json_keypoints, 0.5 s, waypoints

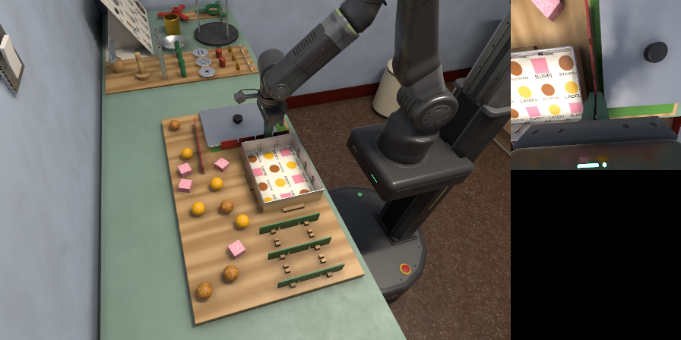R 460 -131 66, 0 0 -100, -2 -100 0, 2. Base. Camera 721 536 749, -21 -61 -77, -96 28 3
{"arm": {"points": [460.0, -131.3, 186.3, 460.1, -120.3, 66.3, 459.8, -142.2, 66.3]}, "base": [0.0, 0.0, 0.000]}

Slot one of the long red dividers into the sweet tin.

{"arm": {"points": [468.6, -86.6, 262.2, 472.6, -77.6, 142.2, 464.4, -95.9, 142.2]}, "base": [-0.1, 0.0, 0.000]}
